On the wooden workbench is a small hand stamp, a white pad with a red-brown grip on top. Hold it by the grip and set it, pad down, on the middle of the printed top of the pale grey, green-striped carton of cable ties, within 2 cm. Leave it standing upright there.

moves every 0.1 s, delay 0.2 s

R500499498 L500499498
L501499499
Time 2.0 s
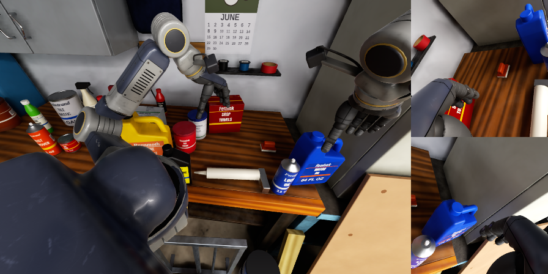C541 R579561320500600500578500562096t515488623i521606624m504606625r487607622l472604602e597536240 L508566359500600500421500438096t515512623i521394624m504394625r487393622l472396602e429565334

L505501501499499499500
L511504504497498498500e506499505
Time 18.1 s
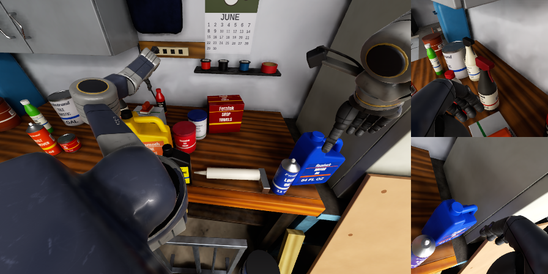C541 R579561320500600500578500562096t515488623i521606624m504606625r487607622l472604602e597536239 L421584445500588547596512477050t515486624i521421625m504421625r487420621l473418609e436547336

hold
hold
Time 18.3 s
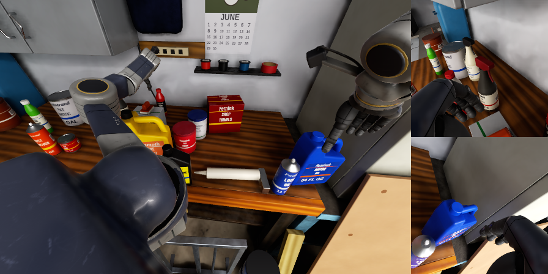C541 R579561320500600500578500562096t515488623i521606624m504606625r487607622l472604602e597536239 L421584445500588547596512477050t515486624i521421625m504421625r487420621l473418609e436547336

done
